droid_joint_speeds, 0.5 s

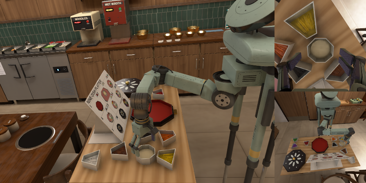R joints 29 101 -80 111 -77 95 -56, 627 211 73, 0 0 -100, 66 75 0, 108. Torso joints 589. Base. Camera 528 910 731, 13 -88 -46, -99 -10 -10

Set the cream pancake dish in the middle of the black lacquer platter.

[0.00, -0.10, -0.15, 0.05, -0.14, -0.11, 0.00, 0.10, 0.000, 0.000, 0.000, 0.000]
